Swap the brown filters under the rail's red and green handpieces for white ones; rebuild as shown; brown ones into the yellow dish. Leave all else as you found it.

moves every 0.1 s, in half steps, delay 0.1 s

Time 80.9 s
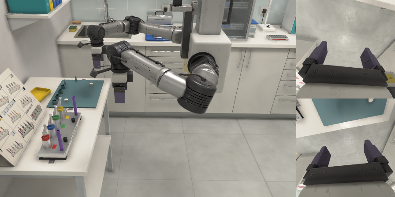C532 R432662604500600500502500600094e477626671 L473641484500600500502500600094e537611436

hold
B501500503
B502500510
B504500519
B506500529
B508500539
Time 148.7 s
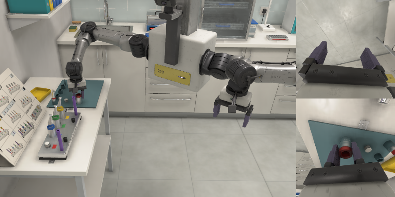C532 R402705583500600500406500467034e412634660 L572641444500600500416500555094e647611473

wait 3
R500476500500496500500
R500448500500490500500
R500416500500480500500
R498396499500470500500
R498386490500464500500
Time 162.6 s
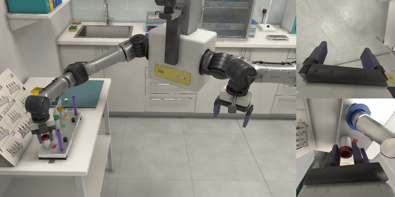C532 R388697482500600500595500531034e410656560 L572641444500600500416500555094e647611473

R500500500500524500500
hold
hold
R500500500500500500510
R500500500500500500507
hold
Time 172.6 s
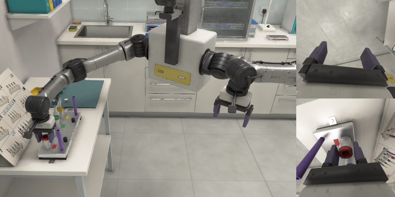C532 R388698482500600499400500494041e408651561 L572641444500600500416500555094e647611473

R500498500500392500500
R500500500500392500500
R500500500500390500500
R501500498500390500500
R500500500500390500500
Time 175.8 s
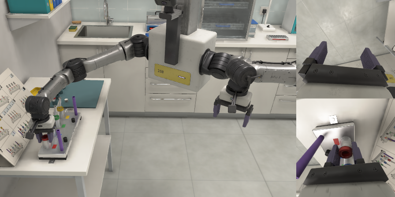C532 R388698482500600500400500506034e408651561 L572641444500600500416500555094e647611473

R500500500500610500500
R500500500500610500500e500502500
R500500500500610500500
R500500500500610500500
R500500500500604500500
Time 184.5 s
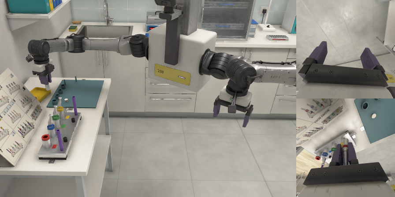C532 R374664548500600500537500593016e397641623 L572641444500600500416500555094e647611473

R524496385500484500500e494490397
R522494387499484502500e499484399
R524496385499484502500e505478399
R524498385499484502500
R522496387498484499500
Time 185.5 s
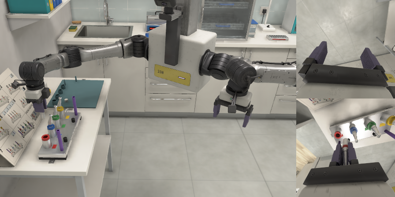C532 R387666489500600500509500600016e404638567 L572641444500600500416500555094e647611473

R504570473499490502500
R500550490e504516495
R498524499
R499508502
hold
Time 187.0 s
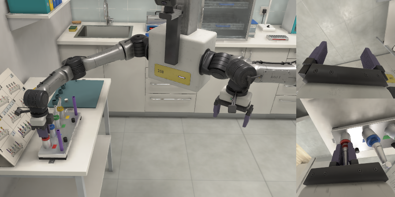C532 R388691482500600500502500600016e408648561 L572641444500600500416500555094e647611473

hold
R500500500500500500519
hold
hold
hold
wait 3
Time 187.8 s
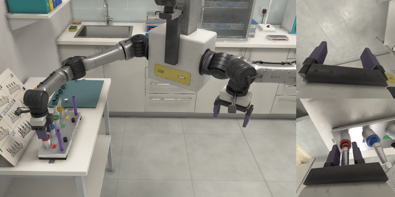C532 R388691482500600500502500600035e408648561 L572641444500600500416500555094e647611473

hold
R500478500
R500452500
R499422504
R499408514
R502412542e477462538
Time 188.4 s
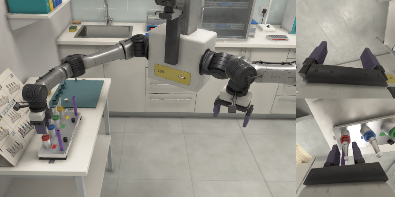C532 R388682482500600500502500600035e407644561 L572641444500600500416500555094e647611473

R502432571e466472568
R501458597e462490595
R503482608e464504608
R503500611e470508610
R502518605e478512606
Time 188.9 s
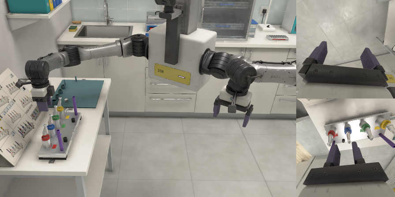C532 R389666501499600499502501600035e399639580 L572641444500600500416500555094e647610473

R503546582
R501578555
R501594527
R501592508
R502570501
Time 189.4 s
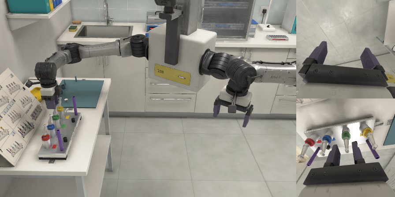C532 R389680519500600500502500600035e396645600 L572641444500600500416500555094e647611473

R500546500
R499522502
R500508500
hold
R500500500500500500465
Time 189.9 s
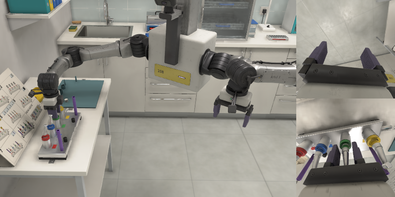C532 R389691519500600500502500600035e396650600 L572641444500600500416500555094e647611473

hold
hold
hold
hold
hold
hold
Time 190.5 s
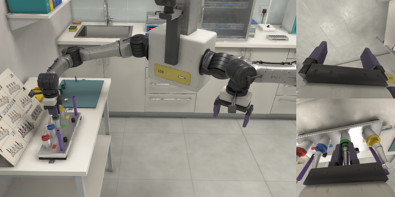C532 R389691519500600500502500600017e396650600 L572641444500600500416500555094e647611473

hold
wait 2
R500480500
R500456500
R499428502500504500500
R498414506500510500500e496464499
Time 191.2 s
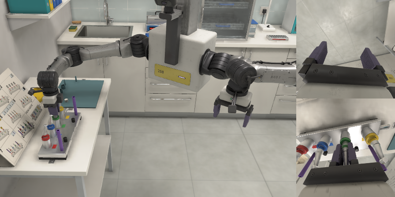C532 R389687519500600500502500600016e396648600 L572641444500600500416500555094e647611473

R491422524500514500500e496466517
R482446547500516500500e497476539
R475482572501518498500e498486566
R469506588501520498500
R466518599500522500500
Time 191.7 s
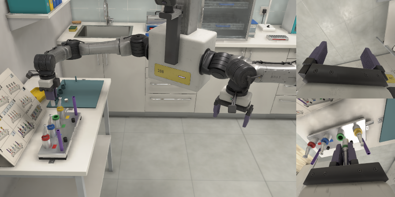C532 R386671528500600500514500599016e395641608 L572641444500600500416500555094e647611473

R466518599500522500500
R467522597500520500500
R466522596500520500500
R465522598500522500500
R466524596501522498500
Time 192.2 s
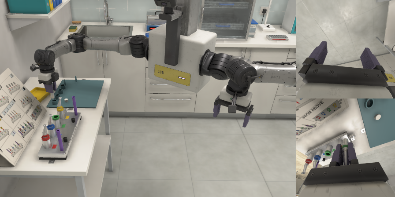C532 R377676554500600500533500595016e399640632 L572641444500600500416500555094e647611473

R468534593501522498500
R471544587500520500500
R476558571502520501500
R482564550502518501500
R490556525500512500500
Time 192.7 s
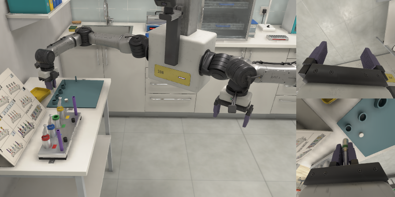C532 R369687577500600500550500587016e406637649 L572641444500600500416500555094e647611473

R495538509499506502500
R499520502
hold
hold
R500498500
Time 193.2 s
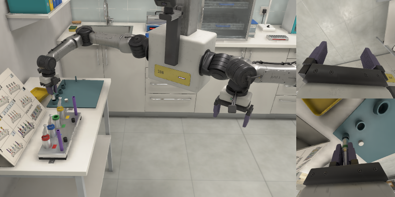C532 R367696580500600500555500583016e406637651 L572641444500600500416500555094e647611473

R500500500
R500512500
R500526500
R500534500
R500532500
R500526500
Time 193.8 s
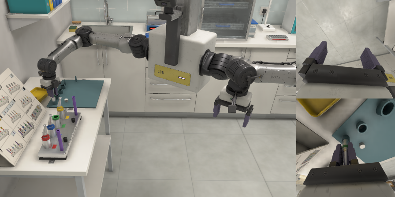C532 R367701580500600500555500583016e406638650 L572641444500600500416500555094e647611473

R500516500
hold
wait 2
R500500500500500500519
hold
hold
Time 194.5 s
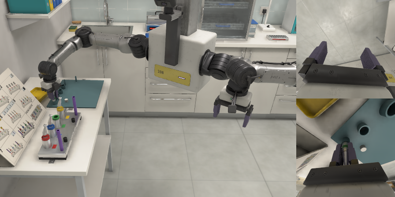C532 R367704580500600500555500583016e406638650 L572641444500600500416500555094e647611473

hold
hold
hold
hold
hold
R500478500500500500515
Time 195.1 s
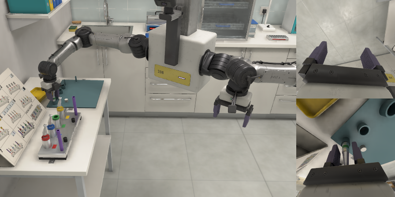C532 R367704580500600500555500583035e406638650 L572641444500600500416500555094e647611473

R500454500
R500426497500502500500
R502408491500504500500
R509402474500510500500
R517408454501516498500
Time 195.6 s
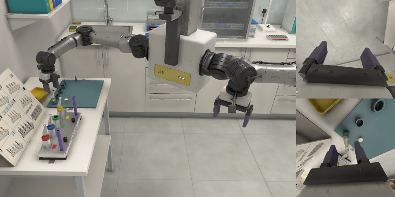C532 R368687579499600500557500582050e407636651 L572641444500600500416500555094e647611473

R524428429501518498500e475506451
R528446415500520500500e469506436
R533466403500520500500
R535480400500520500500
R536486398500518500500
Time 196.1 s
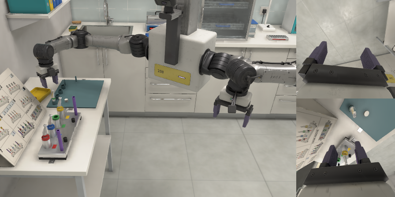C532 R375672559500600500570500571050e401638638 L572641444500600500416500555094e647611473

R536488398498518499500
R536490398498520499500
R536498398500520500500
R534516401500520500500e493510410
R531540412500520500500
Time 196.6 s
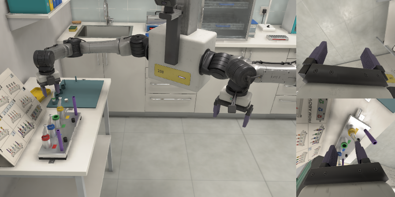C532 R385670532500600500582500558050e396642613 L572641444500600500416500555094e647611473

R523568434500520500500
R517590457500518500500
R508596481499516502500
R502590494499516502500
R500568500500510500500
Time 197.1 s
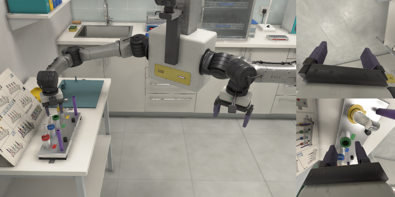C532 R389690519500600500590500543050e396649600 L572641444500600500416500555094e647611473

R500544500
R500520500
hold
hold
R500500500500502500460
R500500500500502500460
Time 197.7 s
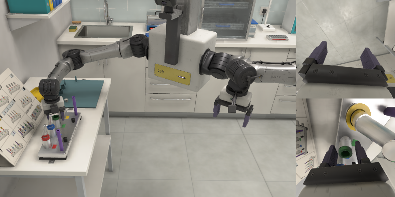C532 R389698519500600500592500540050e397653600 L572641444500600500416500555094e647611473

R500500500500500500460
hold
R500500500500500500460
R500500500500500500465
hold
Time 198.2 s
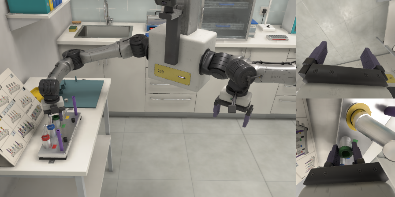C532 R389698519500600500592500540034e397654600 L572641444500600500416500555094e647611473

hold
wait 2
R500500500500456500500e497488500
R500500500500410500500
R500500500500388500500
R500500500500388500500
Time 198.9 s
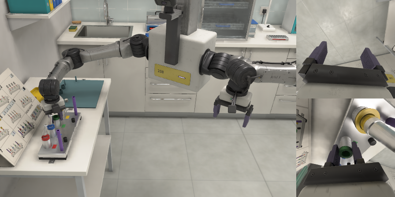C532 R389698519500600500576500565034e397652600 L572641444500600500416500555094e647611473

R500500500498390499500
R500500500498390499500
R500500500500388500500e498492499
R500500500500388500500
R500500500500390500500
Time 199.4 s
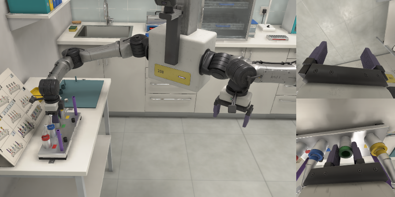C532 R389698519500600500486500599034e397651600 L572641444500600500416500555094e647611473

R500500500500390500500
R500500500500390500500
R500500500500388500500e499492502
R501500498500388500500
R501500498500390500500
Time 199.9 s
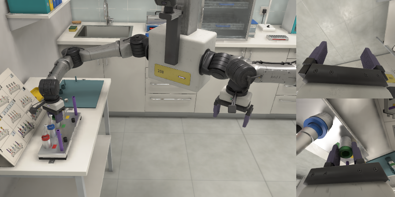C532 R389698519500600500409500541034e397650600 L572641444500600500416500555094e647611473

R501500498498390499500
R501500498498388499500e499490502
R501500498500388500500
R501500498500390500500
R501500498500390500500
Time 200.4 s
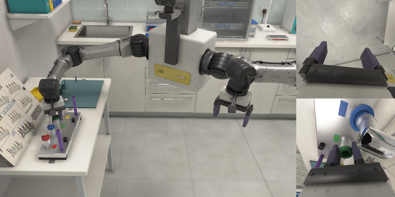C532 R389698519500600500416500445034e396648600 L572641444500600500416500555094e647611473

R501500498500390500500
R501500498500388500500
R501500498500388500500e498492499
R501500498500390500500
R501500498500390500500
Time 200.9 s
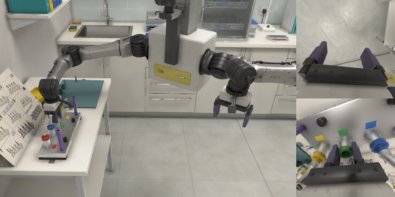C532 R389698519500600500501500400034e396648600 L572641444500600500416500555094e647611473

R501500498500390500500
R500500500500390500500
R500500500500388500500e499490502
R500500500500396500510
R500500500500434500507
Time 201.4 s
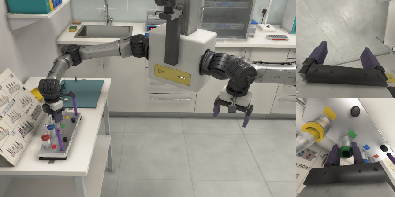C532 R389698519500600500585500447034e396647600 L572641444500600500416500555094e647611473

hold
R500500500500496500500
hold
hold
hold
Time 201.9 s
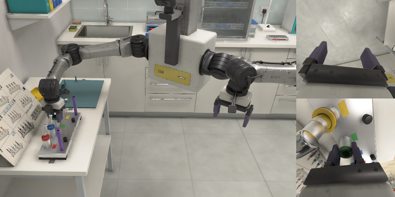C532 R389698519500600500597500474034e396646600 L572641444500600500416500555094e647611473

hold
R500500500500508500500
R500500500500544500500
R500500500500584500500
R500500500500604500500
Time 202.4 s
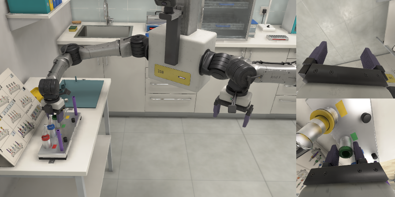C532 R389698519500600500593500462041e396646600 L572641444500600500416500555094e647611473

R500500500500608500500
R500500500500610500500e500498500
R500500500500610500500
R500500500500608500500
R502500501500608500500
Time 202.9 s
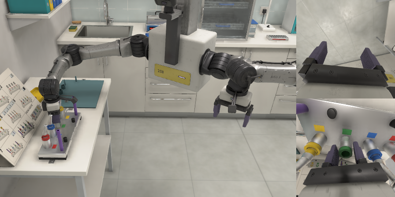C532 R389698519500600500521500402041e396647600 L572641444500600500416500555094e647611473

R502500501500608500500
R500500500500610500500e500502500
R498500499500610500500
R498500499500610500500
R500500500500608500500e500500500
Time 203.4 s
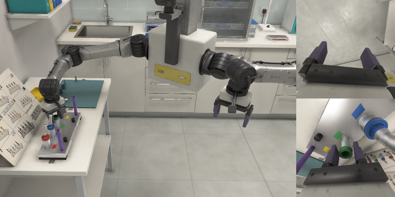C532 R389698519500600500430500429041e396648601 L572641444500600500416500555094e647611473

R502500501501608498500
R500500500500608500500
R500500500500610500500
R500500500500610500500
R500500500500608500500e500500500
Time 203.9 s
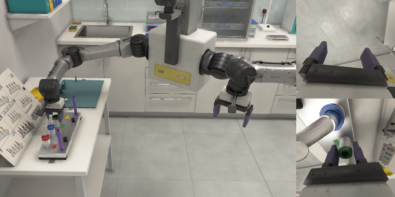C532 R389698519500600500402500519041e396650600 L572641444500600500416500555094e647611473

R500500500500608500500
R500498500500608500500
R500500500500610500500
R500502500500610500500
R500500500500608500500e500500500
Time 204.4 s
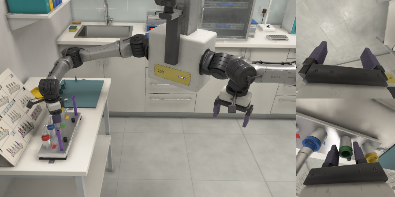C532 R389698519500600500462500592041e397651600 L572641444500600500416500555094e647611473

R500500500500608500500
R500500500500610500500
R500500500500602500500
R500500500500566500500
R500500500
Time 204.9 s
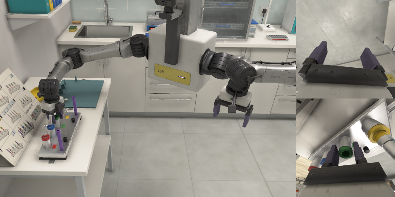C532 R389698519500600500555500584041e397652600 L572641444500600500416500555094e647611473

hold
R500500500500500500460
R500500500
hold
hold
